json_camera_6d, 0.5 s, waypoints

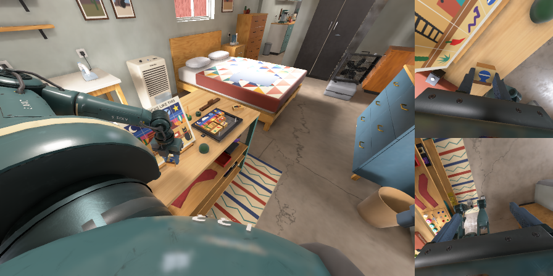R 375 160 199, 0 72 69, 77 44 -46, 110. L -154 96 598, 0 72 69, 98 14 -15, 39. Base. Head 39 44. Camera 572, 0 -72 -69
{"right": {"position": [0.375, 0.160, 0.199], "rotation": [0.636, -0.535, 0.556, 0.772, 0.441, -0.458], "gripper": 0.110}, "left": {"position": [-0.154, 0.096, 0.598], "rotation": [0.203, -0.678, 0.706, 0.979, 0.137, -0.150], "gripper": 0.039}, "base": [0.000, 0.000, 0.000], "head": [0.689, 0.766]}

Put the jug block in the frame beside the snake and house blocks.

{"right": {"position": [0.375, 0.160, 0.199], "rotation": [0.636, -0.535, 0.556, 0.772, 0.441, -0.458], "gripper": 0.110}, "left": {"position": [-0.142, 0.083, 0.620], "rotation": [0.914, -0.282, 0.293, 0.407, 0.628, -0.663], "gripper": 0.029}, "base": [0.000, 0.000, 0.000], "head": [0.689, 0.766]}
